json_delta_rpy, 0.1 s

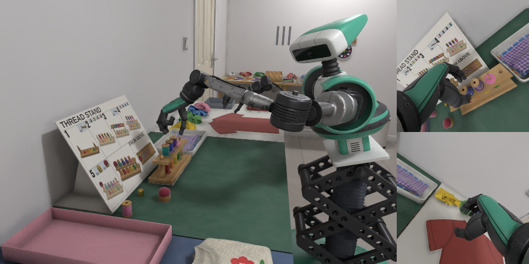R 523 -296 128, 40 -3 -92, 91 -8 40, 47, tips 14 16 124, 21 78 125, 4 78 125, -13 78 122, -28 80 110. L 660 266 160, 1 -1 -100, -100 4 -1, 41, tips 15 -19 124, 23 -75 125, 6 -75 125, -10 -40 66, -22 -39 60. Base. Camera 331 1307 496, 21 -93 -30, -97 -22 1

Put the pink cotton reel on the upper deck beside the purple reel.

{"left": {"position": {"x": -1.8, "y": 14.2, "z": 0.3}, "rotation": {"roll": 0.0, "pitch": 0.1, "yaw": 1.3}, "grip": 0.45}}
